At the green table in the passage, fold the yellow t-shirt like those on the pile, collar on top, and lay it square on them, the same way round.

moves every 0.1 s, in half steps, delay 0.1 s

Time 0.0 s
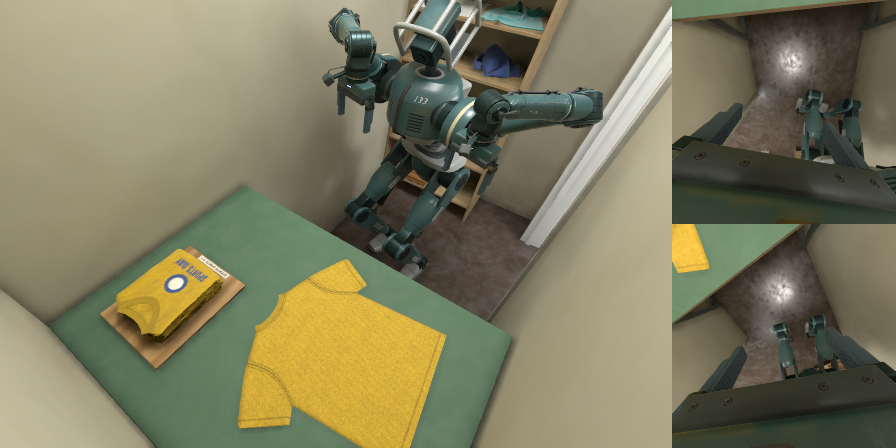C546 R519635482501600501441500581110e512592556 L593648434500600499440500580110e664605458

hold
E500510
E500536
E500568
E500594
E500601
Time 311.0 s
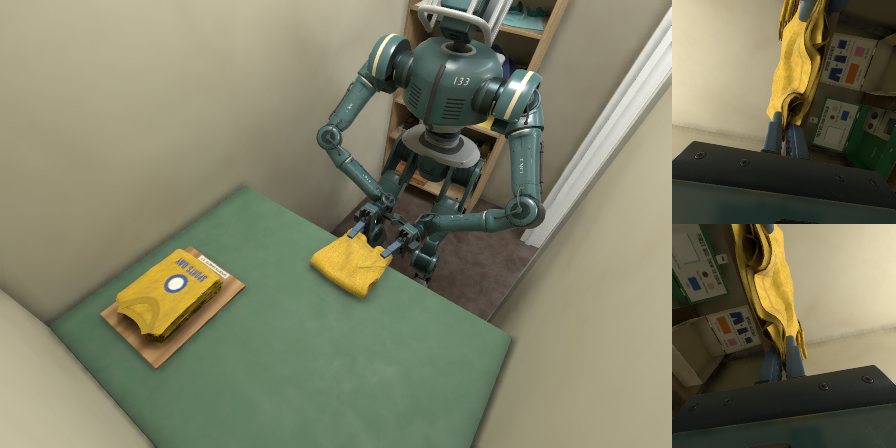C546 R520710433440500420500400500007e502670517 L544709413424500434500600500007e638663420

R497480500506500495500 L497482500506500495500
R494476499508500494500 L497476500508500494500e504478485
R497476500510500493500 L496476501508500494500
R496474498510500493500 L494474499510500493500
R494472499511500492500 L496474498510500493500
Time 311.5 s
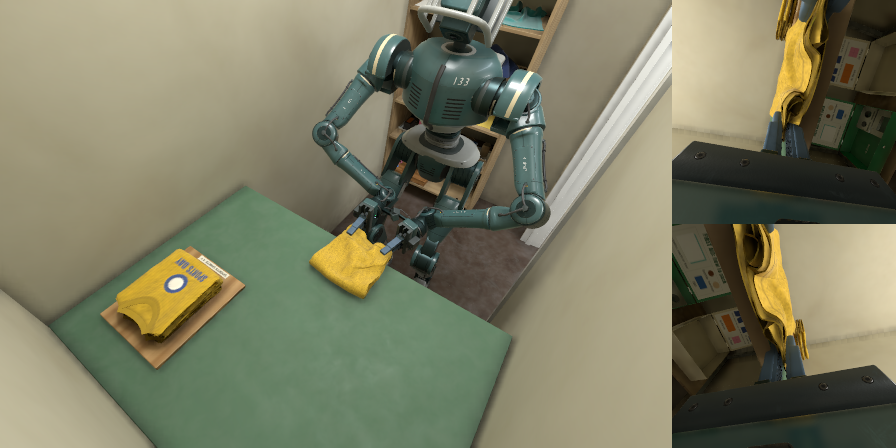C546 R519705433441507420496400494007e497667517 L543704413425507435504600506007e639659418

R494472499511500492500 L494474499511500492500
R494474499511500492500 L494474499511500492500
R495472496511500492500 L493474498511502492500
R494472495513500490500 L493476498513502490500
R494474495512500489500 L492476496513500490500
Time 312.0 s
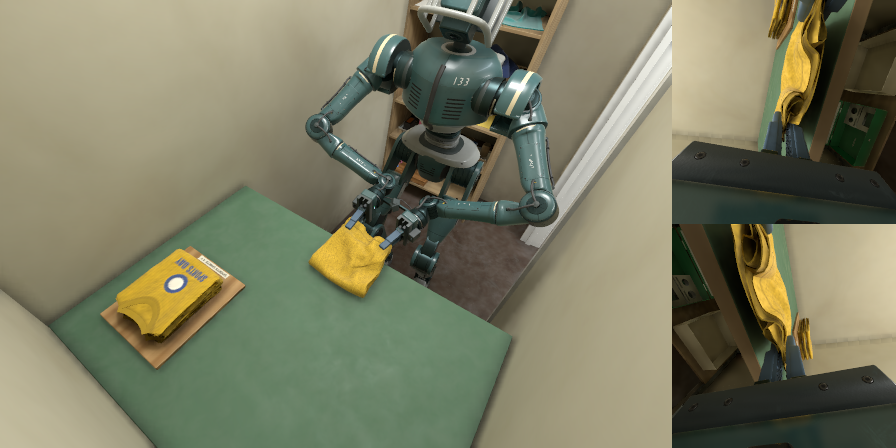C546 R518698433442521421488402483007e492661518 L541697412426520436512598516007e641653414

R491472494512500489500e482472496 L492474493513500490500
R490472493514500489500 L491474492514500489500
R490474490514500489500 L490474493514500489500
R488474491514500489500 L488476491514500489500e490462487
R486472491514500489500 L488476491514500489500
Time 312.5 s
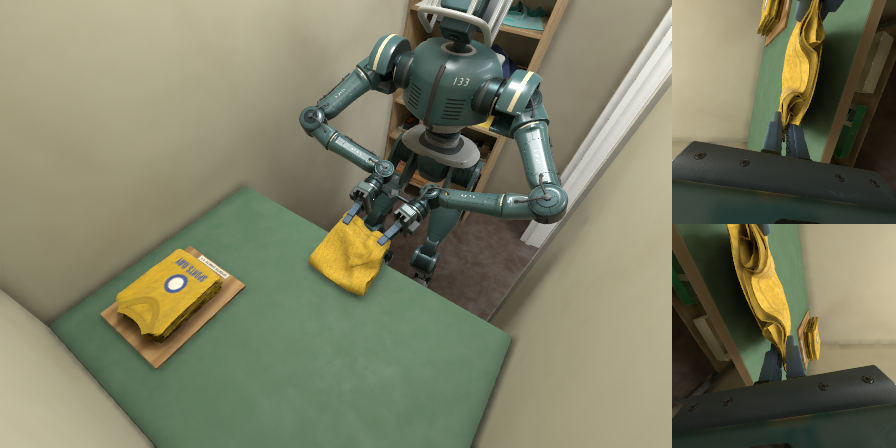C546 R515691431445536425479407471007e487654517 L539690410428535440521593529007e641645411

R484474489514502489500 L486476491514500489500
R484474489516502488500 L486476491516500488500
R486472491516500488500 L486474491516500488500
R486470491516500488500 L486474491516500488500
R484472489516500488500 L486474491515500486500
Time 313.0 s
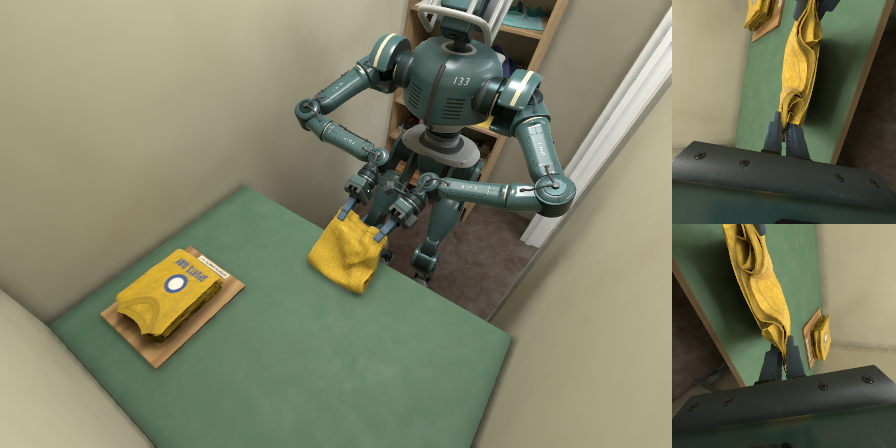C546 R511683428449552432469415458007e484647516 L535683408433550446530586542007e638635408

R482472489516498488500 L484474489516500488500
R482470489514498489500 L486474491516498488500
R482470489514498489500 L486472491514498489500
R480470487514496489500 L483472490514498489500
R480470487514496489500 L483474490514498489500
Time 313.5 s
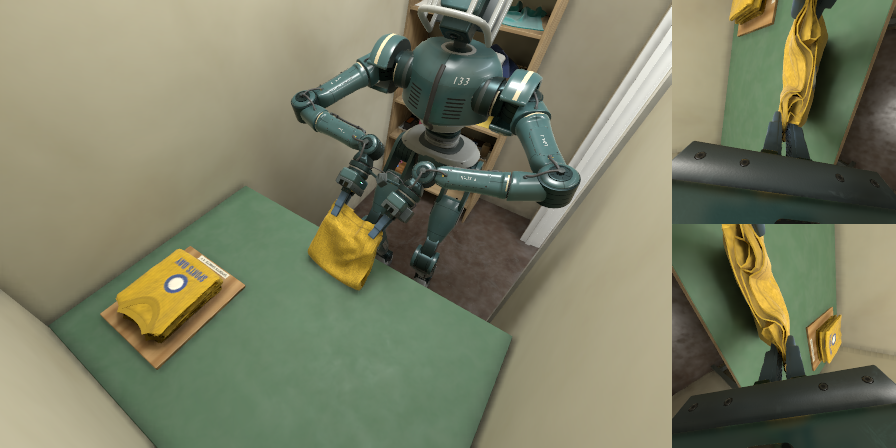C546 R507675425456567440461426446007e482640515 L531676405440565453539575554007e634626406

R480472487514498489500 L483474490514496489500
R479470485514498489500 L483474490514496489500
R480472487514498489500 L483474490514498489500
R480472487514498489500e499488496 L482474489514498489500e477470502
R478472487514496492500e500472490 L481474491514498492500
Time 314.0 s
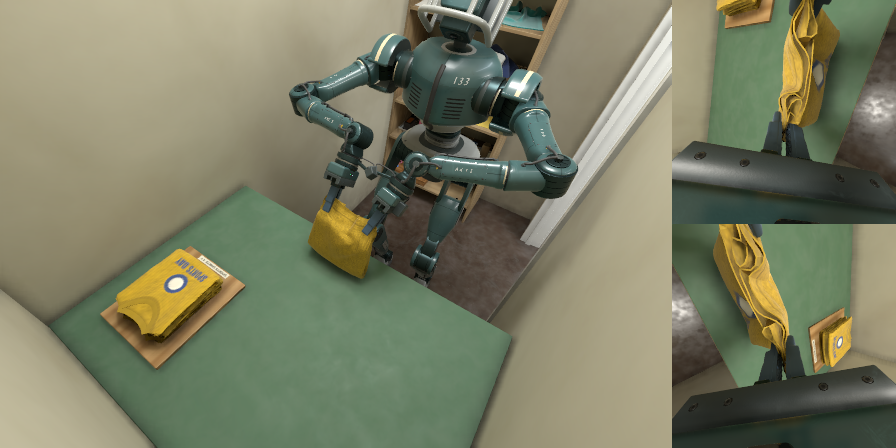C546 R501667421465579449456438435007e481633513 L526669402448576461544563564007e628619407

R476476488512496493500 L480474493512498493500
R476476491510498493500 L478476494510496493500
R474476495508498494500 L475478496510496493500
R470478497509496496500 L472476499508496494500
R470478500509496496500 L471478501508496494500
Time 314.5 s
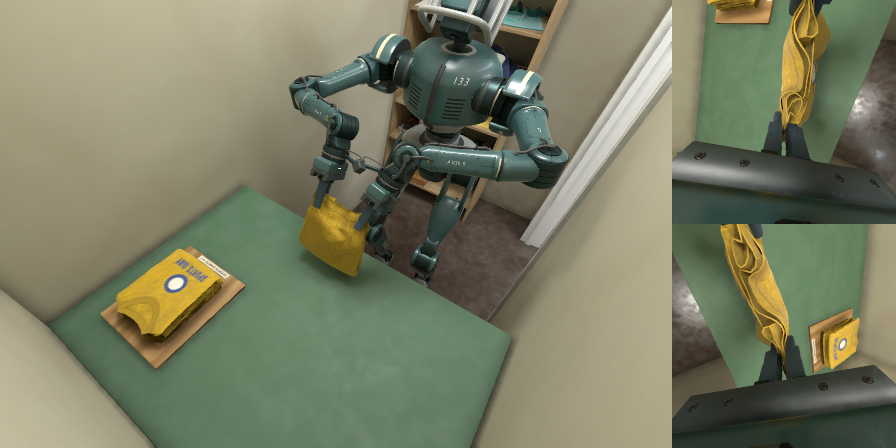C546 R495660418473586457454449428007e481627511 L520662400454583469546552572007e620613408

R470480500506498495500 L472480503508498494500
R468482501506498495500 L472480503508498497500
R470482503508498497500 L472480503508496497500
R474484502506498498500 L475482503505498496500
R486492501503498498500 L484490502503498498500
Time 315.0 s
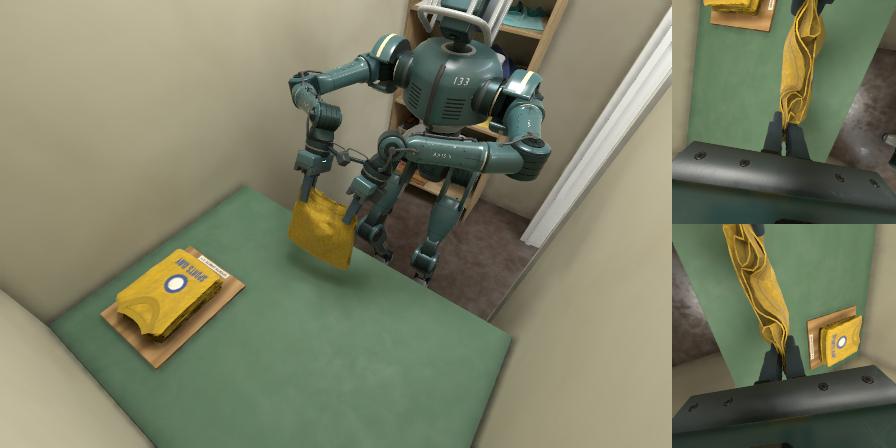C546 R486655418477590462454456423007e481623510 L512656401459588474546544577007e610611412

hold
hold
hold
hold
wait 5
Re507526492
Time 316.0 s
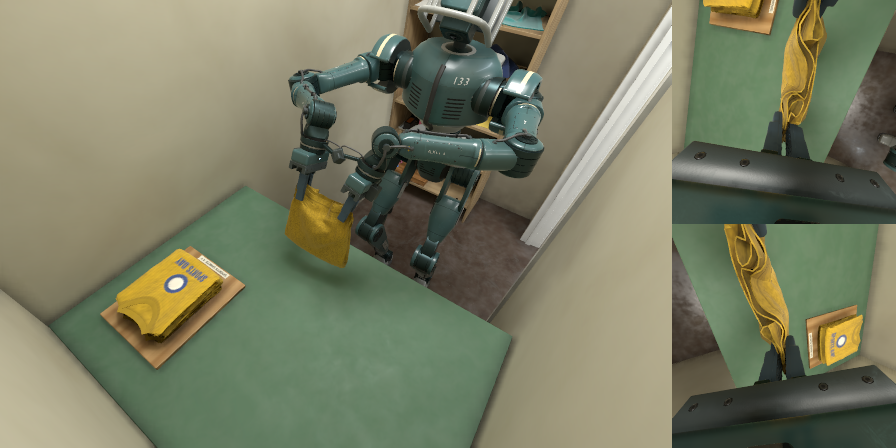C546 R484654418478590463454457422007e481622510 L510655401460588475546543578007e607610413

Re515552486
Re521560482
Re526556481
Re529552479
Re533550478
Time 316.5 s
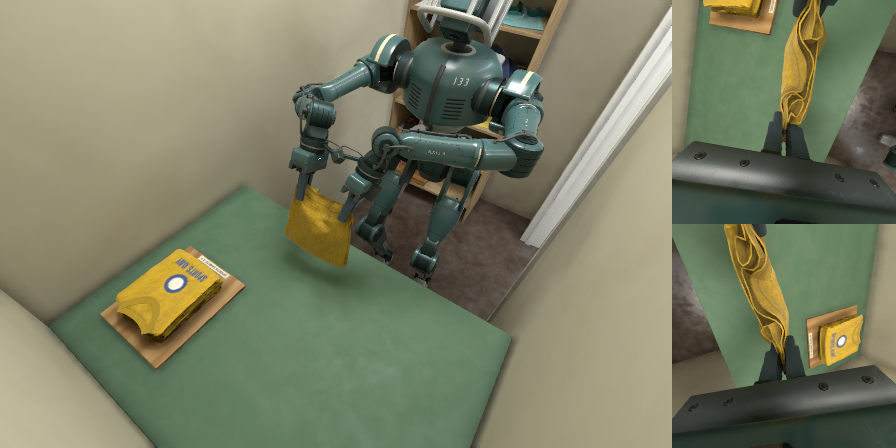C546 R484654418479590463454457422007e485634507 L510655401460588475546543578007e607610413

Re538548477
Re541542475
Re544540475
Re545536474
R500500500e549530471
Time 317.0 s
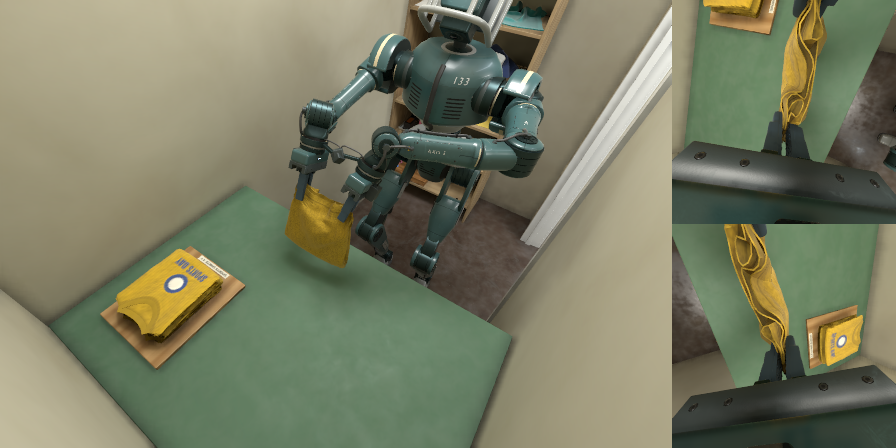C546 R484654418479590463454457422007e496646501 L510655401460588475546543578007e607610413

Re550526473
Re536516481
hold
R500500500
hold
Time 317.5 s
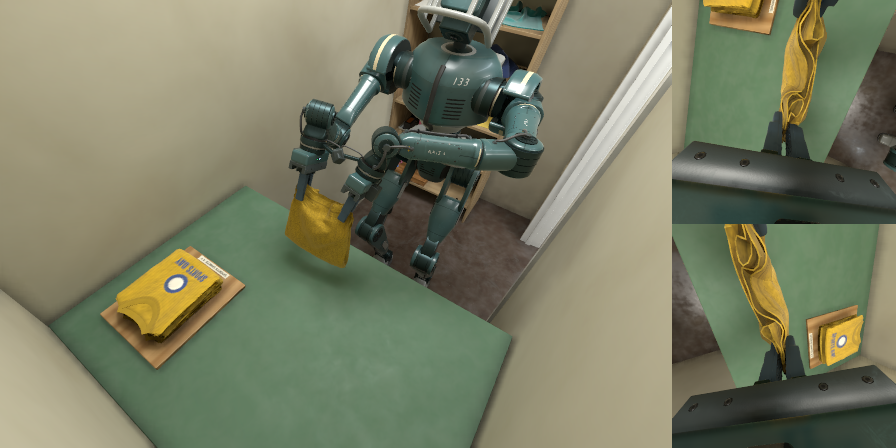C546 R484654418479590463454457422007e506652495 L510655401460588475546543578007e607611413

hold
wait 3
B502499499
B508494497
B515487495
R496502501502500499500 B523480492
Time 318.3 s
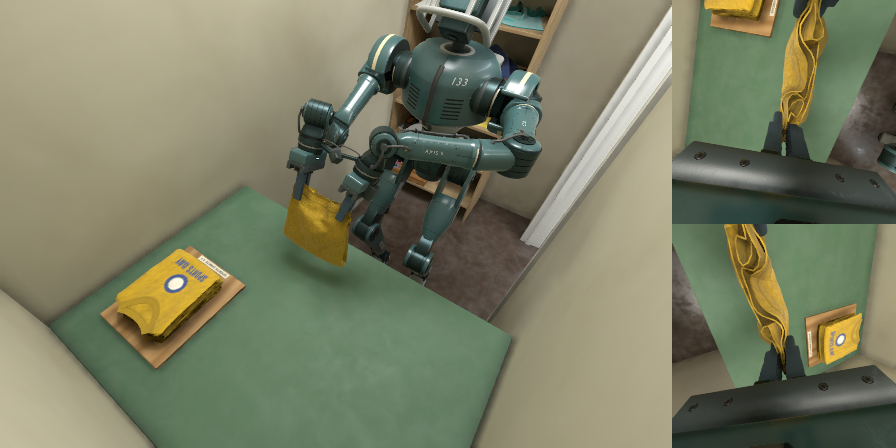C546 R482654418478590463454457422007e504652495 L508655401460588475546543578007e605610412

B529475489
B534470487
B537467486
B539466486
B539466485
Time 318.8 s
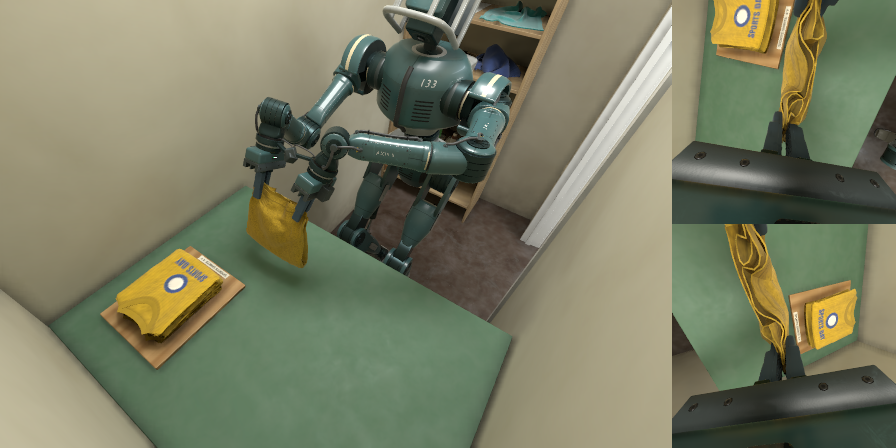C546 R453654419477591465450458424007e481652495 L479655401459588477550543576007e579611408

B538467486
B535470487
B530475489
B524480491
B517485493
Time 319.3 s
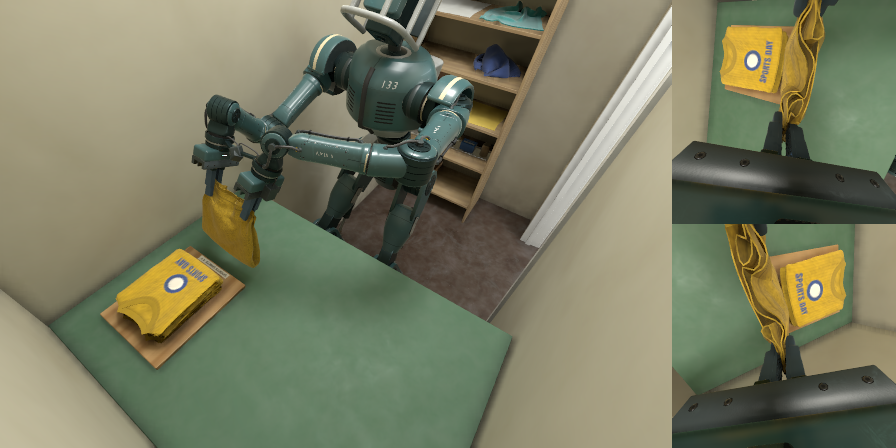C546 R423654421475591466447458427007e454652495 L448655401458588479553542573007e548611404

B509492496
R503498500
hold
hold
hold
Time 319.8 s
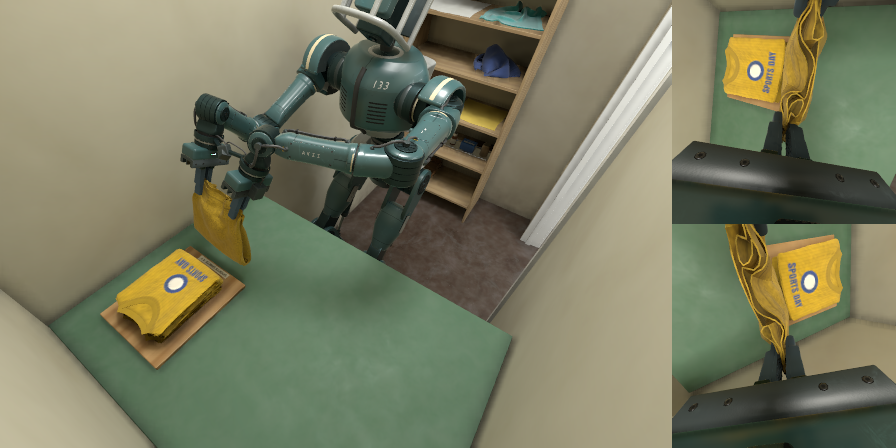C546 R419654422475591466446458427007e448652496 L443655402458588480554543573007e540610403

hold
hold
hold
hold
hold
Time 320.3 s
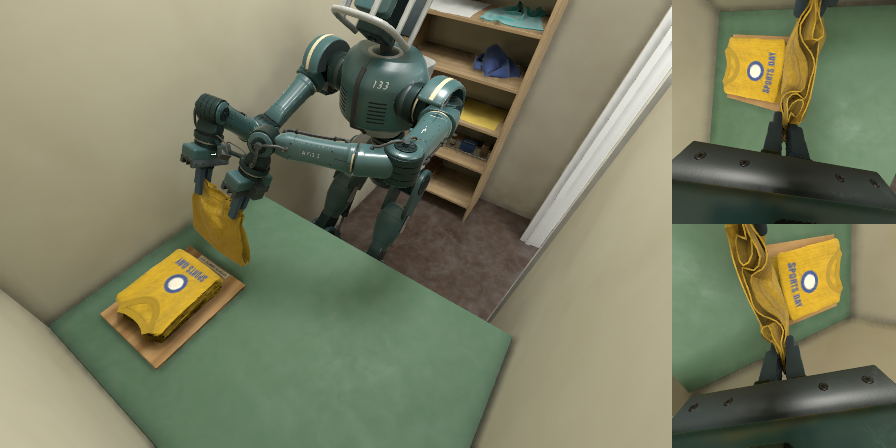C546 R418654422475591466446458427007e448652496 L442655402458588480554543573007e540611403

hold
hold
hold
hold
hold
R500506500 L500504500
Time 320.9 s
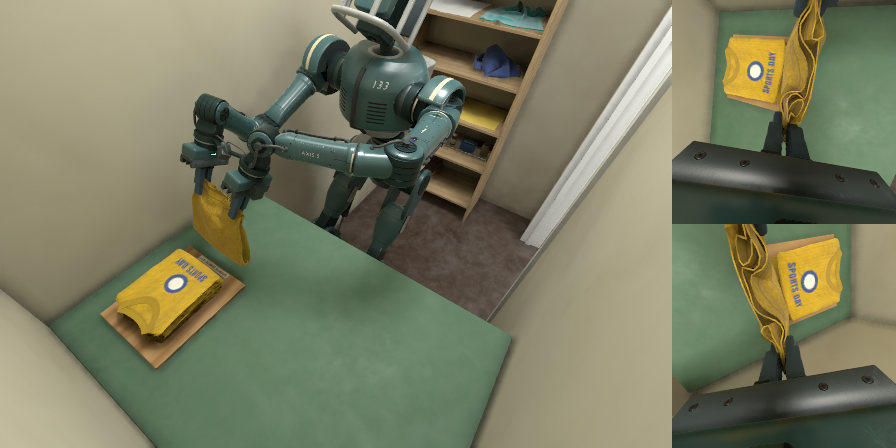C546 R418654422475591466446458427007e448652496 L442655402458588480554543573007e540611403

R497512500501500499500 L500510500501498499500
R494518500504498499500 L499514501502496496500
R493522501 L499516501
R493522501503498500500 L500516500502498496500
R494522500503498500500 L500516500502496496500
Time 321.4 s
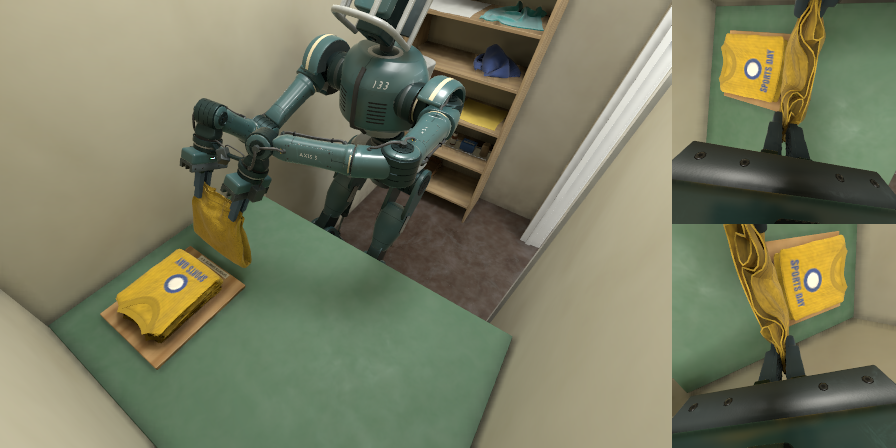C546 R417657422475591467447459426007e448653497 L442658402460589480553541574007e539612403

R497520500504498499500 L499514501
R497516500 L499512501500498497500
L500506500
R499502501 L500502500
hold
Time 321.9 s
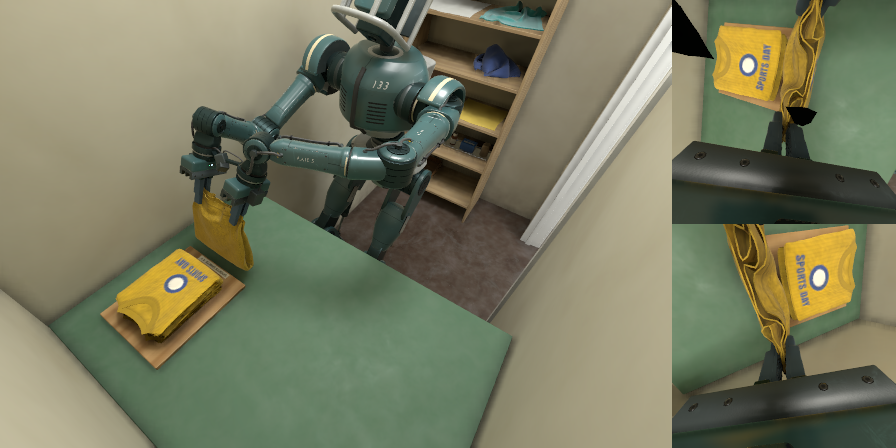C546 R416662422476592469447461424007e448654497 L442661402462590479553539575007e537613404

hold
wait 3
R501500501 L503500500
hold
hold
hold
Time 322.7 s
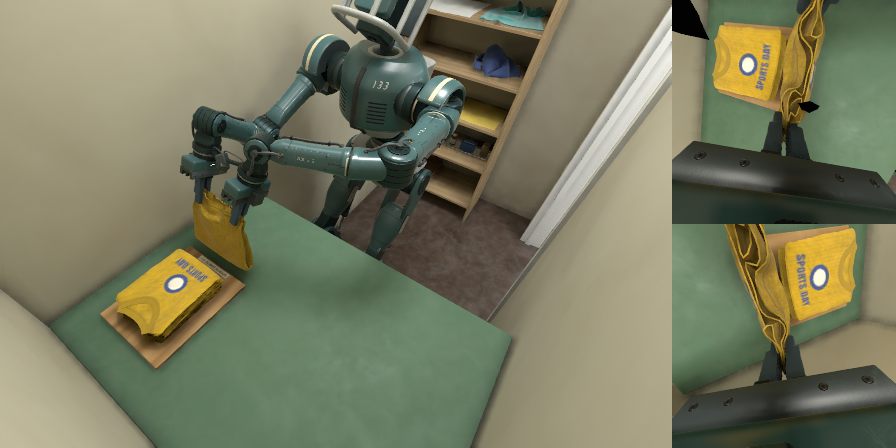C546 R416662422476592469447461424007e448654498 L442661402462590479553539575007e537613404

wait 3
B505501500
B517503500
B533505500
B546507500
B554508500
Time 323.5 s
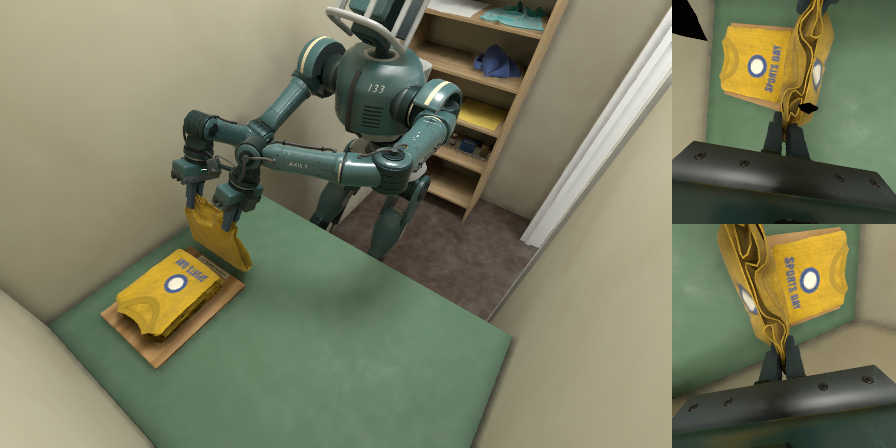C546 R411662414476592469447461425007e444654492 L437661394462590479553540575007e533613398

B556508500
B552508500
B542506500
B530504500
R503496503 B514502500
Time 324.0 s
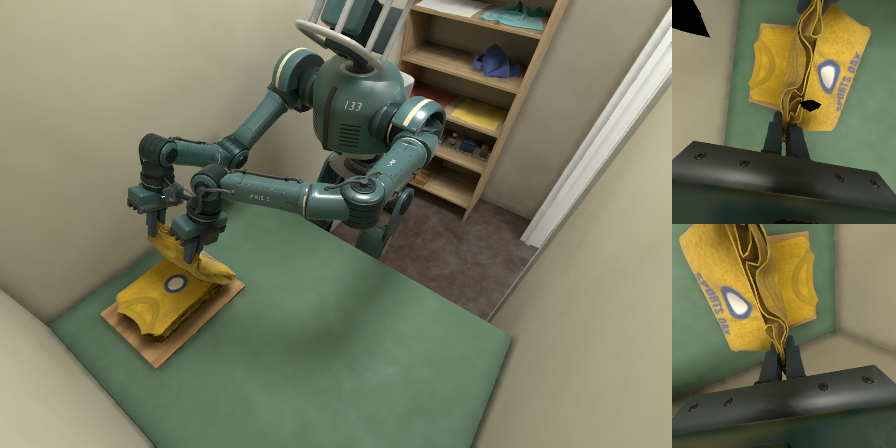C546 R395662391476592469447461424007e428654468 L421662371463590479553539575007e517613375

hold
hold
hold
hold
hold
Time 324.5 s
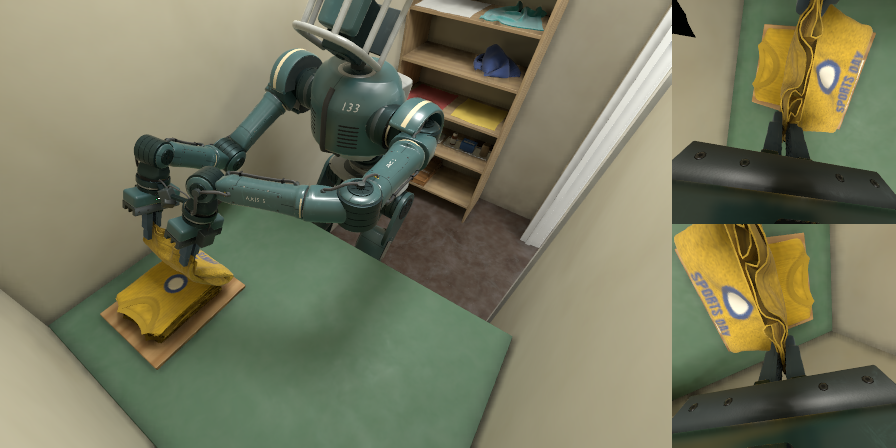C546 R395662390476592469447461424007e426654465 L420661370462590479553539575007e515613372

hold
hold
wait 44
R493502498 L493502498
R486504497 L486504497
R480508494 L482508495
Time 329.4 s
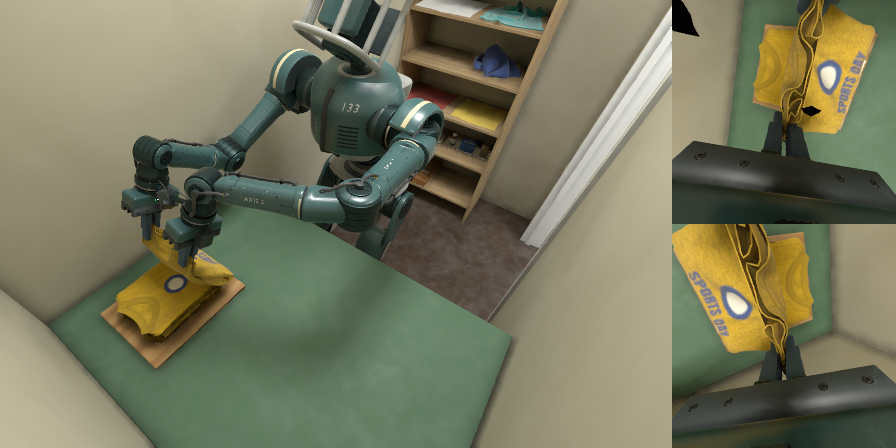C546 R394662389476592469447461424007e425654465 L419661369462590479553539575007e515613372

R482510492 L480510494
R483512491 L482510489
R483512488 L483512488
R485516487 L485516487
R487520483 L485520484
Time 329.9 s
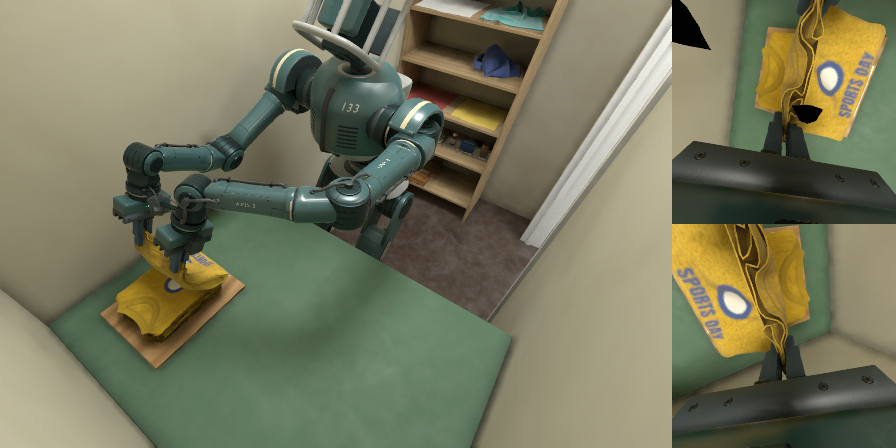C546 R389665387476592469447461424007e425652465 L414665367463590479553539575007e510615375

R488522481 L487522483
R489522483 L488522481
R491522484 L489522483
R491522484 L489522485
R489520485 L491522484
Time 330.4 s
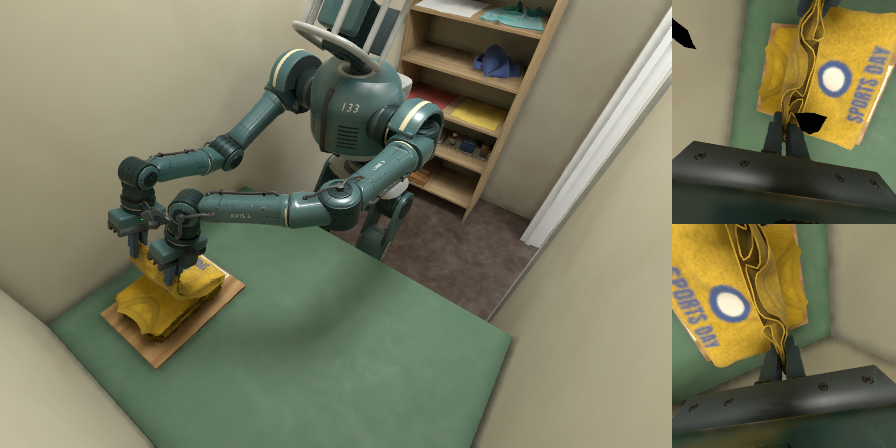C546 R386671382476592469447461424007e425650463 L411671362463590479553539575007e507619378

R491520487 L491520487
R492520488 L492520488
R493520490 L493518490
R495516491 L493516490
R496514493 L495514491
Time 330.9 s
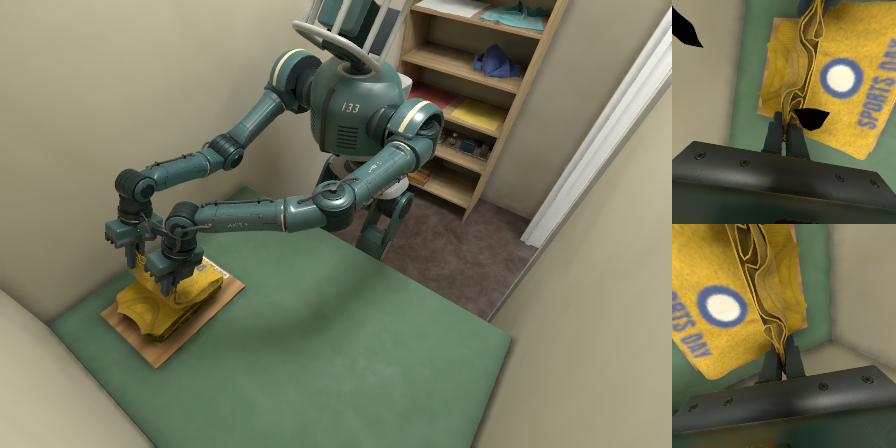C546 R383677379476592469447461424007e426648461 L409676359463590479553539575007e504622381

R496508496
L500502500
L500500500
hold
R500500500
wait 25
R499504499 L499504499501500501500
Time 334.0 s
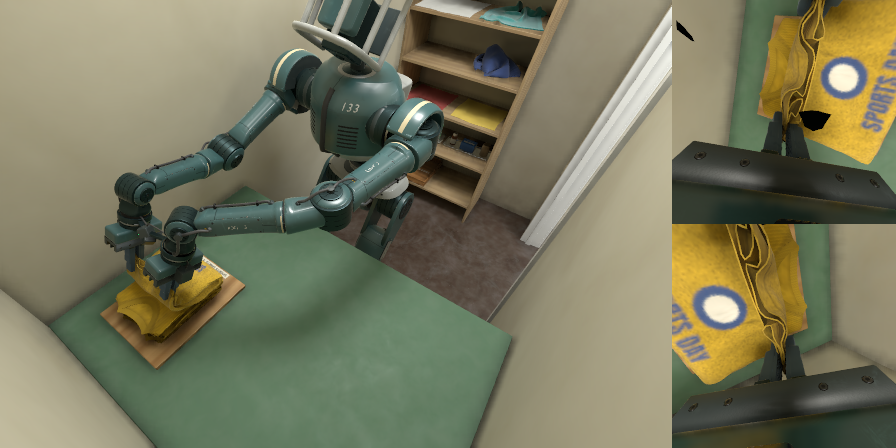C546 R383678378476592469447461425007e426648461 L408678358463590479553539575007e503623382

R496506496 L496508496
R495510494 L495510494
R493512493499500501500 L493512495
R493512493 L493512493499500501500
R495512494 L493512493
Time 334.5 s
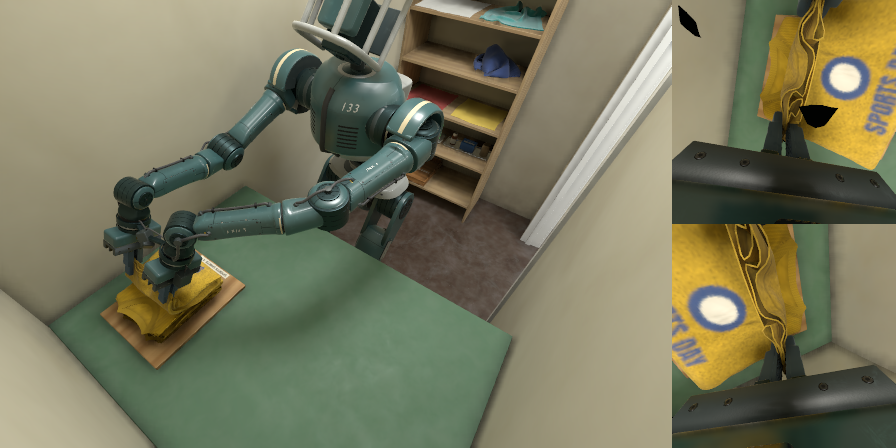C546 R381681377476592468447460425007e427647460 L407680357462590479553539575007e502625383

R495510494499500501500 L495512494
R496510496 L494510497
R497506497 L497504497
hold
hold
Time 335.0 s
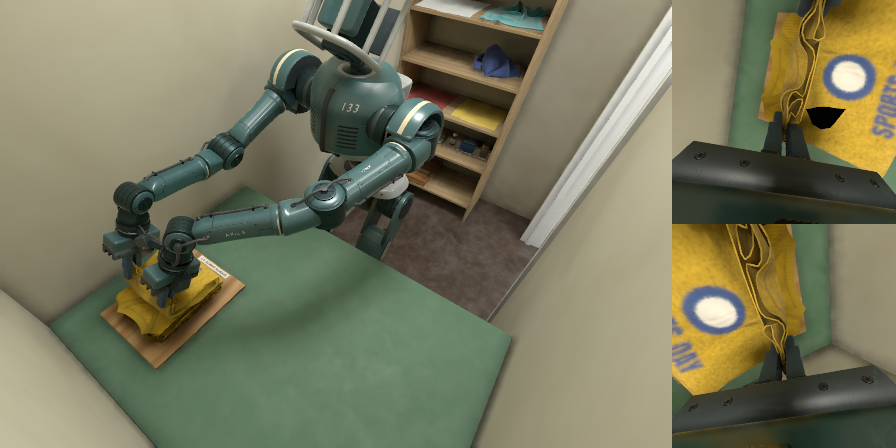C546 R380683375475591468448459425007e427646459 L406682355462590479552540575007e500626385

hold
hold
L500500500
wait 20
R497498497499500501540 L497498497499500501540
R495498491497500503540 L493496493496500504540
R492496488496500504540 L492496491493500504540
R492494488494500503540 L492496488493500504540
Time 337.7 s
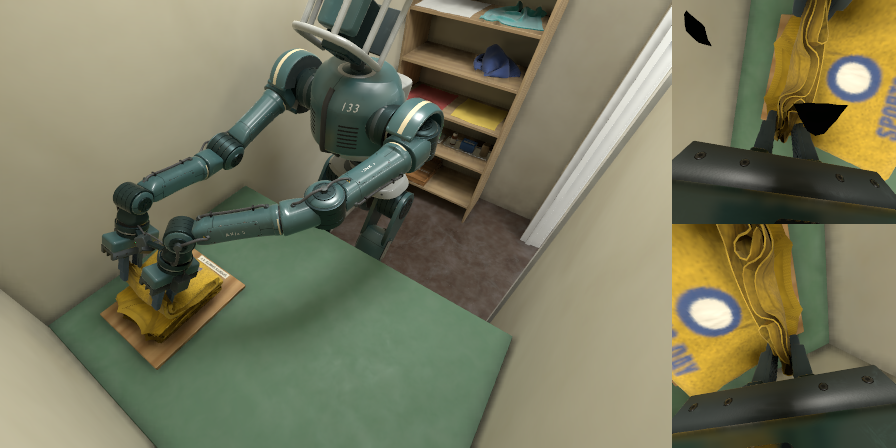C546 R380683374474590466448457426022e427646459 L405682354460589477552543574026e500626385

R492494488493500504540 L489494488494500505540
R491492487493500504540 L491492487493500504538
R491492487494500505532 L491492487493500504500
R491492487493500507500 L489492488494500505500
R492494488491500505500 L491492487493500507500
